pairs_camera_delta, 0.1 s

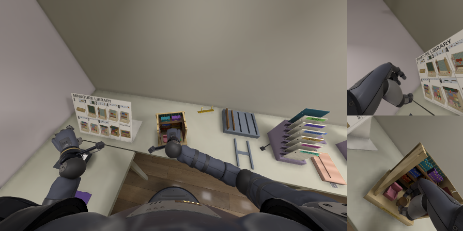R -7 146 711, 11 47 88, -13 -87 48, 13, tips 15 26 124, 15 65 125, 6 44 67, -10 41 59, -21 41 53. L -477 91 566, -45 1 89, 45 86 22, 28, tips 14 -18 124, 15 -76 126, 6 -44 74, -10 -40 66, -21 -39 60. Base. Head 0 52. Camera 722, 0 -61 -79

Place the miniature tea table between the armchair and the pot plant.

R: position x=+3 y=-1 z=+3 rotation rx=-4.6 ry=-2.7 rz=+2.3 grip=-13 thumb thumb_x=+0 thumb_y=+5 thumb_z=-1 index index_x=+1 index_y=-5 index_z=-1 middle middle_x=+0 middle_y=+0 middle_z=+0 ring ring_x=-1 ring_y=+0 ring_z=+1 little little_x=+1 little_y=-1 little_z=+1 | L: position x=+0 y=+0 z=+0 grip=-1 thumb thumb_x=+0 thumb_y=+0 thumb_z=+0 index index_x=+0 index_y=+0 index_z=+0 middle middle_x=+0 middle_y=+0 middle_z=+0 ring ring_x=+0 ring_y=+0 ring_z=+0 little little_x=+0 little_y=+0 little_z=+0 | base forward=+0 left=+0 turn_left=+0.0
